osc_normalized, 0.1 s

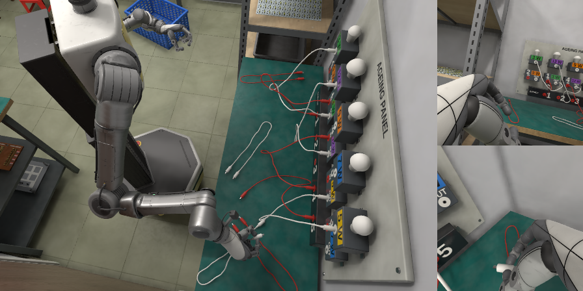R 288 -716 921, 72 10 -69, -8 -97 -23, 2, tips 17 35 122, 20 58 124, 7 49 67, -11 47 59. L 359 186 940, 17 -84 -52, -90 8 -43, 11, tips 17 -32 122, 18 -70 124, 7 -47 80, -11 -44 71. Base. Camera 142 -787 1868, 15 42 -90, 92 -38 -2

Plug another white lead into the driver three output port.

[-0.016, 0.001, 0.094, 0.085, -0.014, -0.076, 1.00, 0.000, 0.006, 0.000, 0.002, -0.007, -0.006, 0.000, 0.000, 0.000, 0.000, 0.000, 0.000, 0.002, -0.001, -0.001, 0.000, 0.000, 0.000, 0.79, 0.000, 0.000, 0.000, 0.000, 0.000, 0.000, 0.000, 0.000, 0.000, 0.000, 0.000, 0.000, 0.000, 0.000, 0.000]
